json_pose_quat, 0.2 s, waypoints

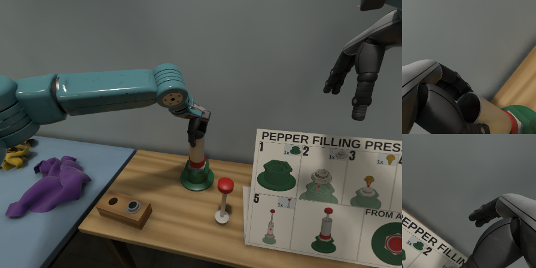R 543 -162 372, 0 0 -100, 100 0 0, 96, tips 15 -12 123, 21 106 124, 4 106 125. L 626 135 179, 0 1 -100, -98 18 0, 40, tips 16 -20 124, 21 -75 125, 4 -74 125. Base. Camera 189 20 499, 81 19 -56, 23 -97 0
{"right": {"position": [0.543, -0.162, 0.372], "rotation": [0.001, -0.707, -0.707, 0.000], "gripper": 0.096, "thumb": [0.015, -0.012, 0.123], "index": [0.021, 0.106, 0.124], "middle": [0.004, 0.106, 0.125]}, "left": {"position": [0.626, 0.135, 0.179], "rotation": [0.003, -0.641, 0.768, 0.005], "gripper": 0.040, "thumb": [0.016, -0.020, 0.124], "index": [0.021, -0.075, 0.125], "middle": [0.004, -0.074, 0.125]}, "base": [0.000, 0.000, 0.000]}

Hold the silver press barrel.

{"left": {"position": [0.626, 0.134, 0.178], "rotation": [-0.001, -0.470, 0.883, 0.001], "gripper": 0.025, "thumb": [0.017, -0.045, 0.117], "index": [0.021, -0.058, 0.121], "middle": [0.005, -0.064, 0.122]}}
